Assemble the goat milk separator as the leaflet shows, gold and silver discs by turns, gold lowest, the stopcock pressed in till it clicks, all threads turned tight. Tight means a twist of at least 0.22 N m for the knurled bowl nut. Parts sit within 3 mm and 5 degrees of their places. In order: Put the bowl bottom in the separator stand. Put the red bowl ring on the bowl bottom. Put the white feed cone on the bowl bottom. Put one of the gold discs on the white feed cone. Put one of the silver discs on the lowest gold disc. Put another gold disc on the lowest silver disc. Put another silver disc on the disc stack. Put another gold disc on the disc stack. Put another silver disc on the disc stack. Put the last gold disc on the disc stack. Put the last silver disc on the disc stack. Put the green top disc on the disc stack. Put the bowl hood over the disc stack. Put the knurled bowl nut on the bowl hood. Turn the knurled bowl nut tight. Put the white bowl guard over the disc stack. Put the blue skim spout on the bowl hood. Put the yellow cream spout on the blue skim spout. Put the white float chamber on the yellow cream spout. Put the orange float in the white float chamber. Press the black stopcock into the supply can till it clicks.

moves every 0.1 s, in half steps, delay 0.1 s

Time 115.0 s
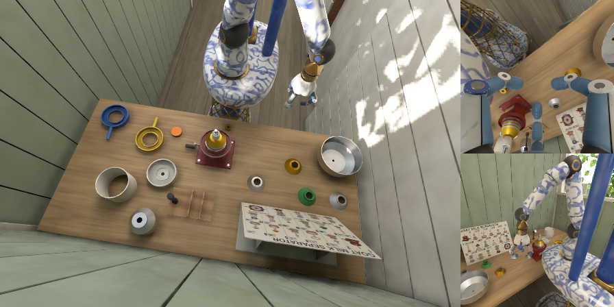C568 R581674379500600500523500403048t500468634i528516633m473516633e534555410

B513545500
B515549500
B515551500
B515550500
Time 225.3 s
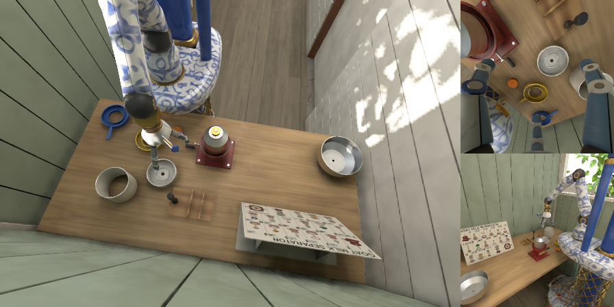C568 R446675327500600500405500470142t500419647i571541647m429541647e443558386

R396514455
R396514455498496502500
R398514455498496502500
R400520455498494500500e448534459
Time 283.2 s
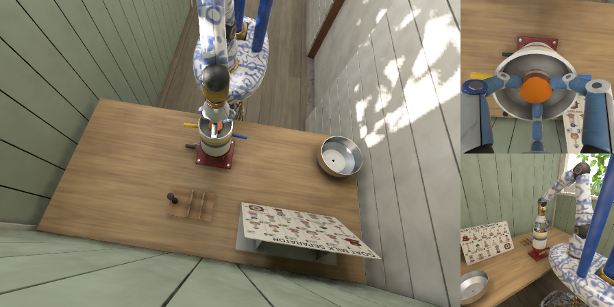C568 R498670349500600500581500442048t500466635i527515634m473516635e492556411

R500490500i508505502m492504502
R500478500m492505502
R500466500t500495501m493504501
R502464500t500502502i500500501m500500501
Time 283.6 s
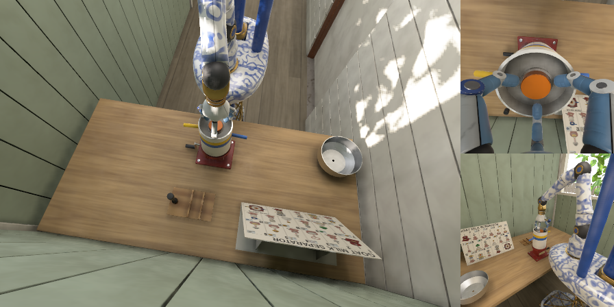C568 R498666349500600500581500442063t500460636i534519636m466520636e494555414

R502476500t500505501i497498501m503498501
Rm504498500
hold
hold
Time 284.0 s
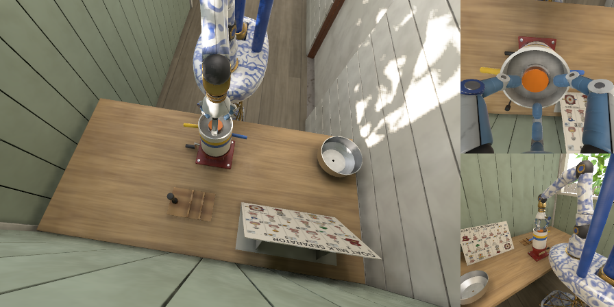C568 R498663348500600500581500442056t500465637i531518637m469518637e495554415

R485498481t500501499i497499497m503498497
R468496458t500504496i495498496m504497496
R451494436i496498496
R444492425
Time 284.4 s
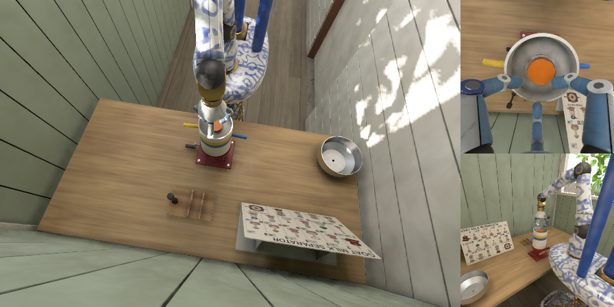C568 R493662341500600500581500442048t500468634i527516634m472516633e490556409

R440492419t500501501i500500499
R436494415t500501501i496498498m505497498
R436498415t500501500i499500500m501500500
R436502415i496498498m504498498
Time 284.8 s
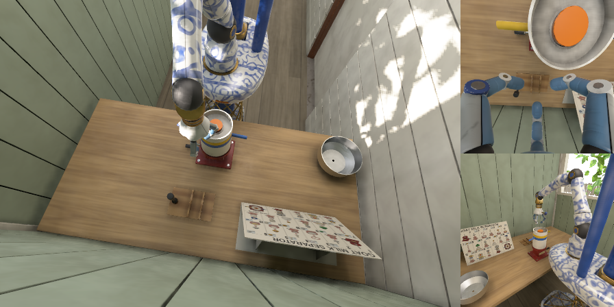C568 R479661323501600501581500442043t500469634i525515632m475514632e482564396

R438512415t500500499i501501501m498501501
R440522417
R442534421i502501501
R444546425
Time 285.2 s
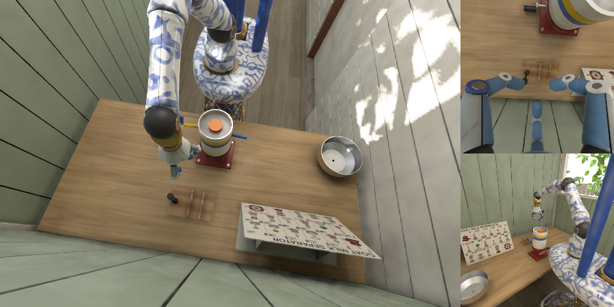C568 R466665306501600501581500442044t500469633i526515633m474515633e475577382

R451562432
R459574440
R468586452
R474594463
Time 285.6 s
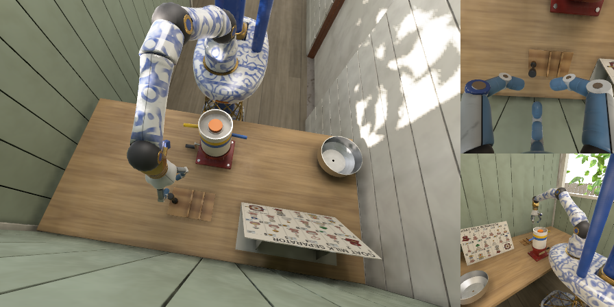C568 R457680294501600501581500442045t500469633i526515633m474515633e470595370

R483596475
R491592484
R496572492
R498550496
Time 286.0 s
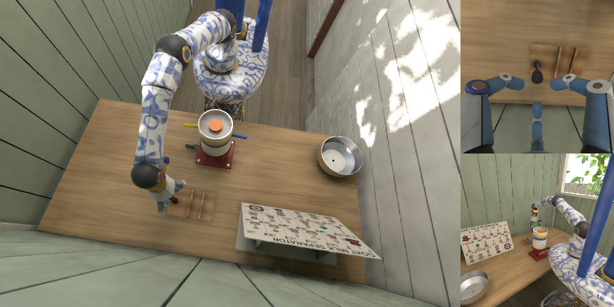C568 R454699290500600501582500442045t500469633i526515633m474515633e469607364

R500524500
hold
hold
R500500500
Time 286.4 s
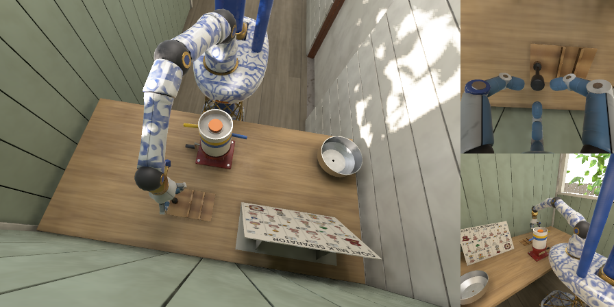C568 R454702290500600500582500442045t500469633i526515633m474515633e468608364

hold
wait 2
R500516500
R502532500
R502538500
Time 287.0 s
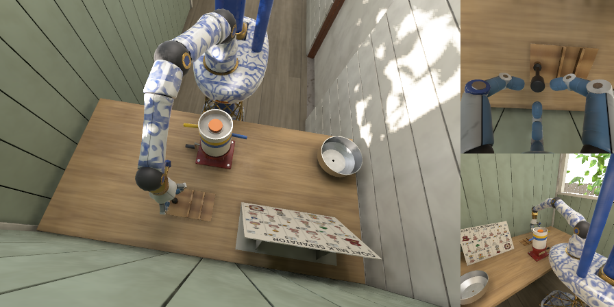C568 R455705290500600500582500442045t500469633i526515633m474515633e468610363

R500532500
R500520500
hold
hold
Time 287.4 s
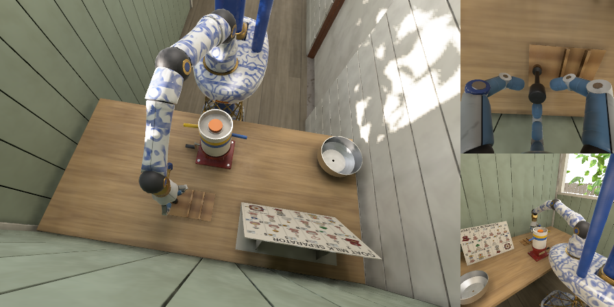C568 R455710290500600500582500442045t500469633i526515633m474515633e468613362

hold
Rt500504500i495497500m505497500
Rt500509500i490494500m510494500
Rt500511500i490494500m511494500
Rt500501499i499499499m502499499
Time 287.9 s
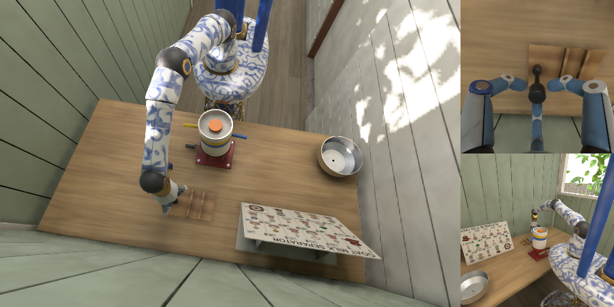C568 R455710290500600500582500442028t500477633i519511633m481511633e468613362

Rt500504498i496497497m505498497
Rt500501500i497498500m503498500
Rt500503501
Rt500499501i501501501m499500501
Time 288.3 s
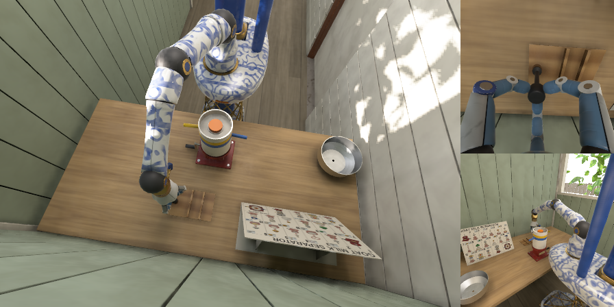C568 R455709290500600500582500442023t500479633i516509632m484509633e468613362

Rt500503498i496498497m504498497
Rt500506495i491495493m509495493
Rt500508495i489493492m511494492
Ri490494493
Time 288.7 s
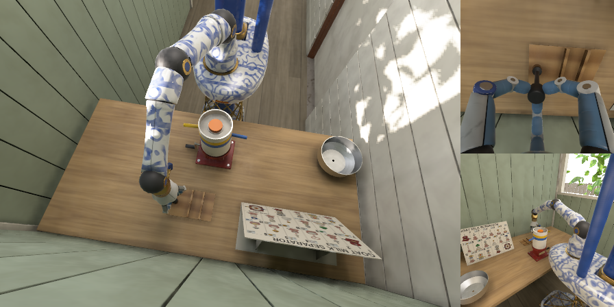C568 R455710290500600500582500442021t500480631i515509631m485509631e468613362

hold
hold
R500478500
R500452500
R500422500
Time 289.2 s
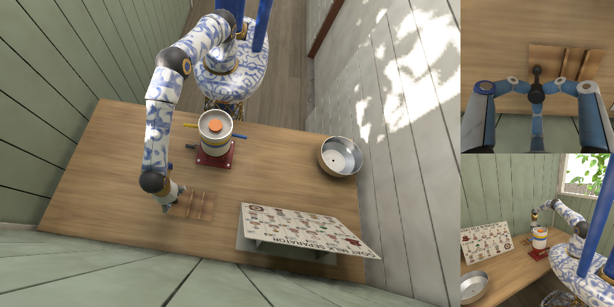C568 R455707289500600500582500442020t500480631i516509631m485509631e469610363

R500406500
R500410500
R500426500
R500458500
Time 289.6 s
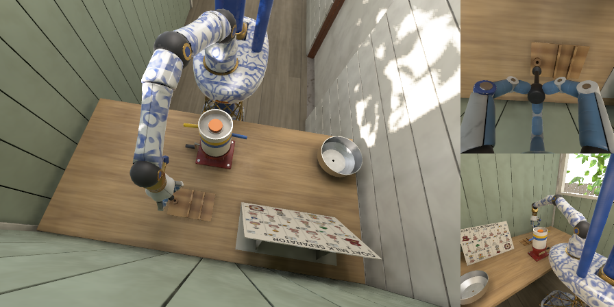C568 R455689290500600499582500442020t500480631i516509631m485509631e470601366

hold
hold
R500500500
B500501500
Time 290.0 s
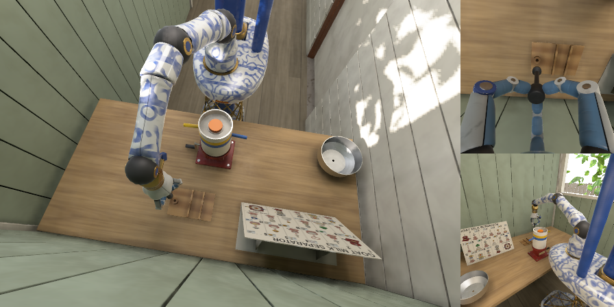C568 R455685290500600500582500442020t500480631i516509631m485509631e470601366

B498506500
B495516500
B491526500
B488533500
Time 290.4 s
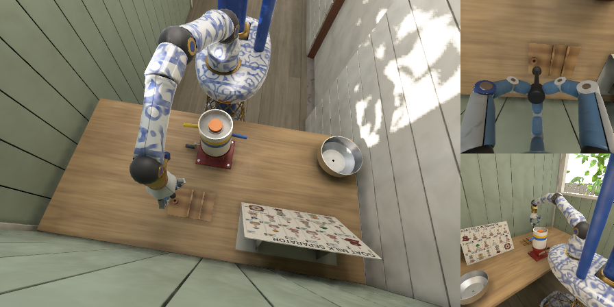C568 R461685290500600500582500442020t500480631i516509631m485509631e476601367

B487536500
B488536499
B489533500
B491525500
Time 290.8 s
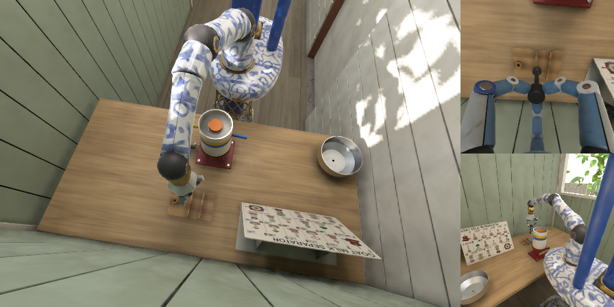C568 R476685293500600500581500442020t500480631i516509631m485509631e492601370

B495515500
hold
hold
hold
